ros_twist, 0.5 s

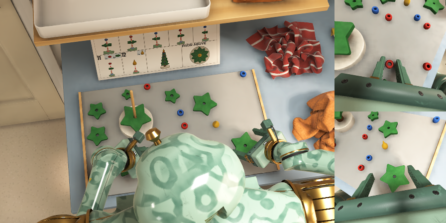R 341 -241 66, 52 38 -76, 59 -81 1, 86. L 356 52 28, 26 -59 -77, -92 -40 0, 27. Base. Camera -66 71 1333, 39 -6 -92, -15 -99 0

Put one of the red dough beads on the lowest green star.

right_twist: {linear: {x: 0.000, y: 0.000, z: 0.000}, angular: {x: 0.00, y: 0.00, z: 0.00}}
right_gripper: {position: 0.086}
left_twist: {linear: {x: 0.001, y: 0.000, z: 0.001}, angular: {x: 0.00, y: 0.00, z: 0.00}}
left_gripper: {position: 0.023}
cmd_vel: {linear: {x: 0.000, y: 0.000}, angular: {z: 0.000}}
